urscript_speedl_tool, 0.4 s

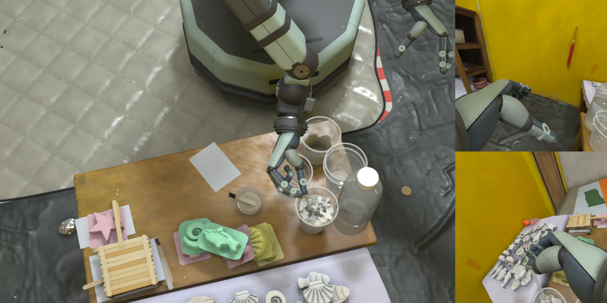R 103 1094 452, 51 25 -82, -86 19 -48, 0, tips 12 34 104, 19 45 105, 4 43 105, -9 36 47. L 373 1099 749, -31 62 -72, -88 10 47, 81, tips 13 10 103, 18 -89 104, 3 -89 105, -11 -90 102. Camera 1617, -3 90 44, 100 3 0

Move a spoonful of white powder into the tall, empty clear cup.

speedl(in_tool([0.001, -0.014, 0.001, -0.03, -0.01, -0.13]), a=5) # right
rq_move(255) # right
set_thumb([0.000, 0.000, 0.000]) # right
set_index([0.000, 0.000, 0.000]) # right
set_middle([0.000, 0.000, 0.000]) # right
set_ring([0.000, 0.000, 0.000]) # right
speedl(in_tool([0.000, 0.000, 0.000, 0.00, 0.00, 0.00]), a=5) # left
rq_move(0) # left
set_thumb([0.000, 0.000, 0.000]) # left
set_index([0.000, 0.000, 0.000]) # left
set_middle([0.000, 0.000, 0.000]) # left
set_ring([0.000, 0.000, 0.000]) # left
